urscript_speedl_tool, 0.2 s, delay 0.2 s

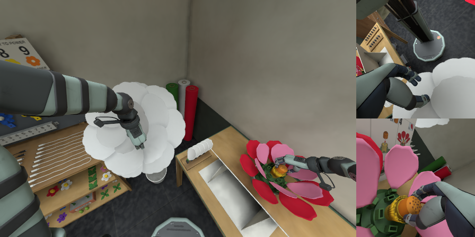R 532 612 249, -1 100 0, -66 -1 75, 28, tips 9 19 104, 21 59 105, 6 59 105, -8 36 47. L -184 428 292, -31 86 40, -57 -51 64, 31, tips 13 -18 104, 20 -61 106, 5 -61 105, -8 -34 55. Base. Camera 826, 0 71 71, 100 0 0

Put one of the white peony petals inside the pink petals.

speedl(in_tool([0.002, -0.001, 0.000, -0.01, 0.01, 0.05]), a=5) # right
rq_move(215) # right
set_thumb([0.005, 0.005, -0.005]) # right
set_index([0.000, 0.000, 0.000]) # right
set_middle([0.000, 0.000, 0.000]) # right
set_ring([0.000, 0.000, 0.000]) # right
speedl(in_tool([0.000, 0.000, 0.000, 0.00, 0.00, 0.00]), a=5) # left
rq_move(156) # left
set_thumb([0.000, 0.000, 0.000]) # left
set_index([0.000, 0.000, 0.000]) # left
set_middle([0.000, 0.000, 0.000]) # left
set_ring([0.000, 0.000, 0.000]) # left
set_base([0.000, 0.000, 0.00])
